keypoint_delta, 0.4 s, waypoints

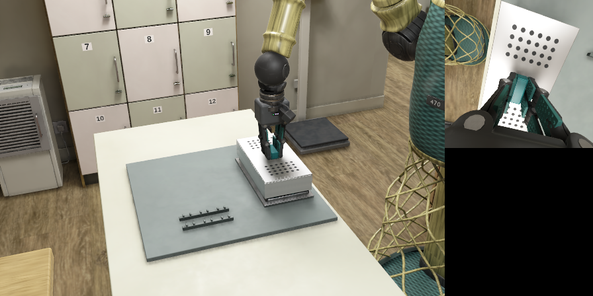R 107 657 1174, 1 100 0, -96 1 -26, 20. Base. Camera 763, -2 48 88, 100 4 0

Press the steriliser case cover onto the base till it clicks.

R499509502496500496507500499
